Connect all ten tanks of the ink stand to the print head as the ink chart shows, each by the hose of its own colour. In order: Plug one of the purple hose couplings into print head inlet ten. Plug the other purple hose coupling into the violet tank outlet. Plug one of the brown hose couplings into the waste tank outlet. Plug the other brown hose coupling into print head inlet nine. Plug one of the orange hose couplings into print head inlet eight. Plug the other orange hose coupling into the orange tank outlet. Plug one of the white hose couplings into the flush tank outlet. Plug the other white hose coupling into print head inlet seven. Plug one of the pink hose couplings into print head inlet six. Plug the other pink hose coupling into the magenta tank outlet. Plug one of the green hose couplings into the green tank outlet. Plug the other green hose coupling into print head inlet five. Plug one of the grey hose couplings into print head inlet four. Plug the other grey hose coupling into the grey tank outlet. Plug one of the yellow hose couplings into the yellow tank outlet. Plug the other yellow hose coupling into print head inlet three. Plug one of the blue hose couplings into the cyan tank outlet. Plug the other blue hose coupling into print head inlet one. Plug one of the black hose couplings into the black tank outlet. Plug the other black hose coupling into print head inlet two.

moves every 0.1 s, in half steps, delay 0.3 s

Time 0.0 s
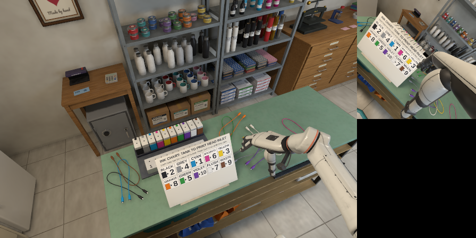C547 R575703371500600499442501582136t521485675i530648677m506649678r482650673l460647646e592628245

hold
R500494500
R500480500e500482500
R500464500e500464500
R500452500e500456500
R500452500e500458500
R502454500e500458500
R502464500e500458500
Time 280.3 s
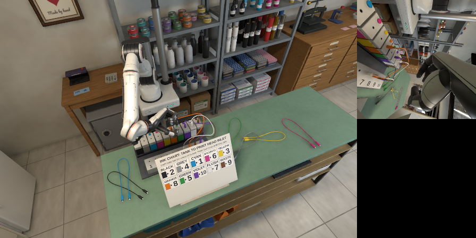C547 R486711432585553501502496600017t524539655i524594656m508561605r486557594l469556584e433627491

B500504500
B500510500
B500517500
B500524500
B500531500
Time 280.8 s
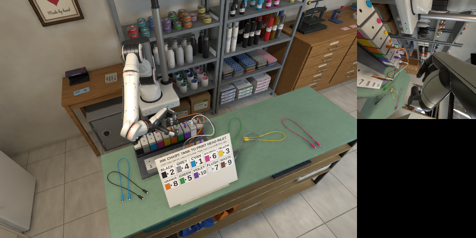C547 R487711432585553501502495600017t524539655i524594656m508561605r486557594l469556584e433627491

B500538499
B500544499
B500549500
B500554500
B500559499
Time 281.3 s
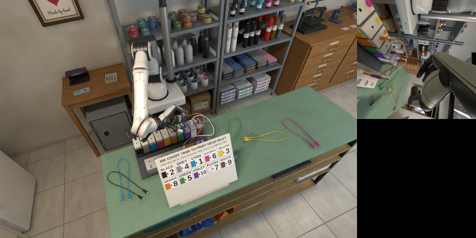C547 R500711437585553501502495600017t524539655i524594656m508561605r486557594l469556584e446627496

B500564499
B500566500
B500569500
B500571500
B500571499
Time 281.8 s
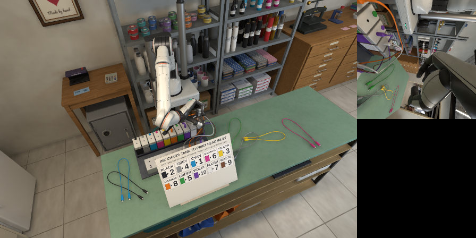C547 R528711448585553501502495600017t524539655i524594656m508561605r486557594l469556584e474627507

B500572499
B500573499
B500572500
B500569500
B500568500
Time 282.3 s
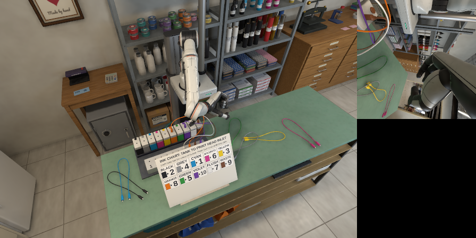C547 R563711461585553501502495600017t524539655i524594656m508561605r486557594l469556584e510627520

B500565499
B500561499
B500556500
B500552500
B500546500
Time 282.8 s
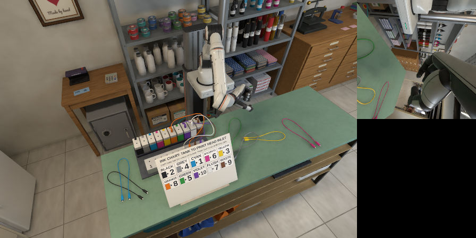C547 R599711474585553500503495600017t524539655i524594656m508561605r486557594l469556584e545627533

B500540500
B500534500
B500528499
B500521499
B500513500
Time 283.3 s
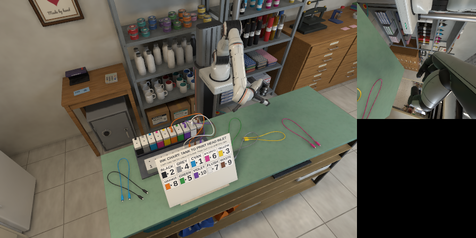C547 R624711483585553500503495600017t524539655i524594656m508561605r486557594l469556584e570627542

B500506500
hold
hold
hold
hold
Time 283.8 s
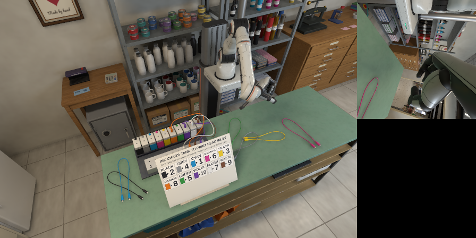C547 R633711487585553500503495600017t524539655i524594656m508561605r486557594l469556584e580627546

R518506492497498501500
R538512479493494503500
R552516471484482511500
R556516468471472518500
R557514471464466521500
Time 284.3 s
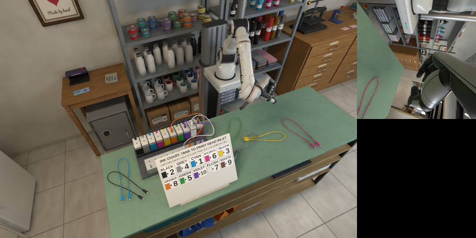C547 R634711486585553500502496600017t524539655i524594656m508561605r486557594l469556584e580628545

R553512473464466521500
R550512474463468522500
R548512475463468522500
R548510475462466521500
R547512476462468521500
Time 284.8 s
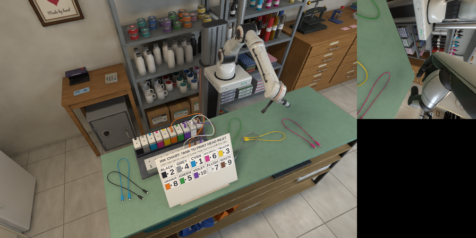C547 R648717478575566507475518595017t524539655i524594656m508561605r486557594l469556584e592633540

R548510478462468521500
R547510479463466522500
R546512478465466523500
R547514477463466522500
R548514478464466521500
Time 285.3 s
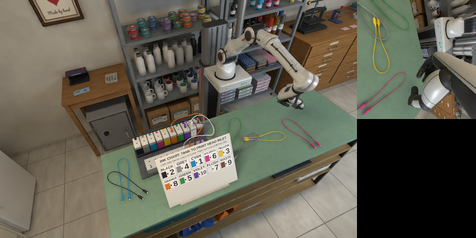C547 R661722471558581504442538572017t524539655i524594656m508561605r486557594l469556584e604636542

R547514479466464522500
R547516479465464523500
R548518478465464523500
R551522477468462523500
R551528477468462523500
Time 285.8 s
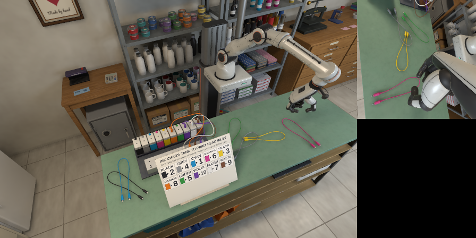C547 R673727464541591493415540535017t524539655i524594657m508561605r486557594l469556584e617639545

R549536476470460524500
R543548479473460526500
R530568485476460528500
R516586493481464528500
R507594492488472521500
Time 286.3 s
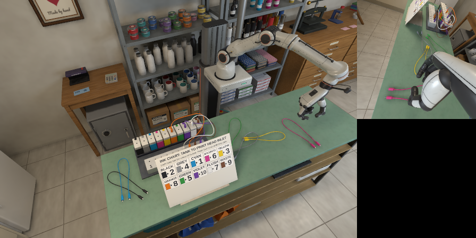C547 R686734457525594479403524491017t524539655i524594657m508561605r486557594l469556584e629645549

R504590489493484512500
R501576487
R502558489
R499530495
R496508500500500500500
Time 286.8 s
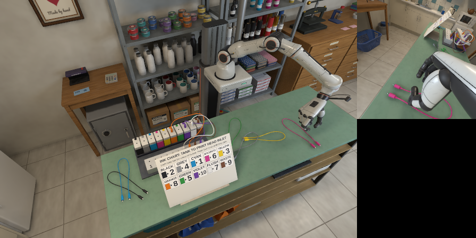C547 R691756453512595472407501462017t524539655i524594657m508561605r486557594l469556584e639655549

hold
hold
R497500501
hold
hold
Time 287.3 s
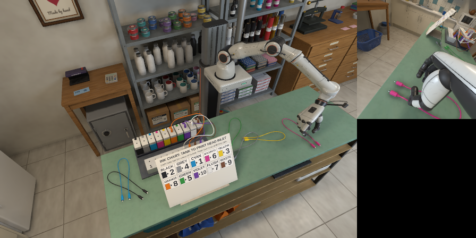C547 R691764451512595472408500462017t524539655i524594657m508561605r486557594l469556584e641660547

R496498500
hold
R497498501
hold
hold
R505512480500502500500t500505500i501495500
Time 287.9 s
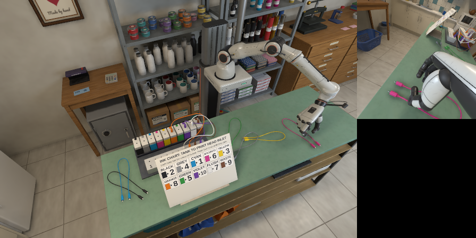C547 R691765451512595472408500462017t524539655i524594657m508561605r486557594l469556584e641661547

R513526459498504499500t500506498i501494498m500500499r500500499l501500499
R515538451500504500500t500501500i500498500m500501500r499500500l501500500
R515538455498504499500t500501499i500497499r499500500
R509538468t501508497i502491496m500500497r500501497l500500498
R506534482499502497500t500502500i500499500m500500501r501500500l500500501
R502522492t500504499i500495499m500500499r500500499l500500499
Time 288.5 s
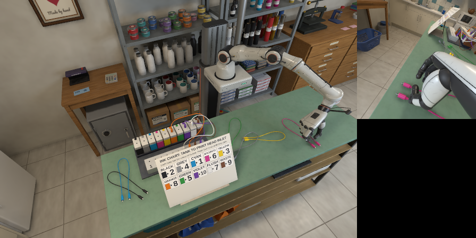C547 R694771443510595472407499464012t524543654i525590656m508562605r486557593l470556584e643673543

R497512498t499496502i498505503m500500503r500500502l500500502
R492504498
R486500496r500500501
R481500496i500501500
R480502495
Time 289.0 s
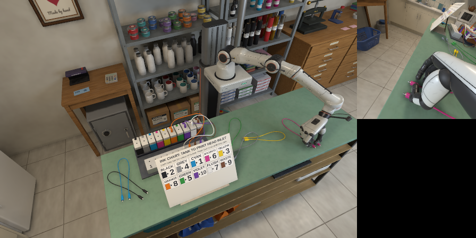C547 R695778439511595471406500466007t524546654i525587656m509561604r486557593l469556584e645687540

R477502496
R474500494
R475496492
R475498495
R485498498
